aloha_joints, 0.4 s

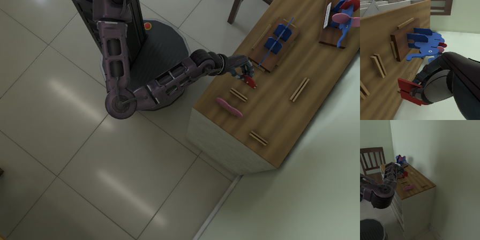R joints 47 61 -58 124 41 -44 -27, 507 -146 931, 72 -15 -68, 20 98 -1, 2, tips 13 31 105, 18 46 105, 3 45 105, -11 43 103, -24 42 91. Torso joints 646. Base. Camera 450 -574 1948, -7 19 -98, 91 41 1
[0.820, 1.057, -1.020, 2.172, 0.723, -0.774, -0.477, 0.02, 0.013, 0.031, 0.105, 0.018, 0.046, 0.105, 0.003, 0.045, 0.105, -0.011, 0.043, 0.103, -0.024, 0.042, 0.091, 0.646, 0.000, 0.000, 0.000]

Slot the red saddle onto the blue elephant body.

[1.015, 0.785, -1.032, 2.161, 0.731, -1.083, -0.418, 0.00, 0.013, 0.034, 0.104, 0.018, 0.044, 0.105, 0.003, 0.045, 0.105, -0.010, 0.042, 0.101, -0.024, 0.042, 0.091, 0.646, 0.000, 0.000, 0.000]
